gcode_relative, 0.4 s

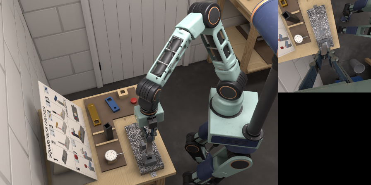R 350 274 225, 1 -1 -100, -89 -45 -1, 19. Base. Camera 242 964 1295, 13 -64 -75, -99 -16 -3

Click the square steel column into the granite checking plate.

G91 G1 X-0.3 Y0.6 Z-3.1 A0.0 B0.0 C0.0 S0.0
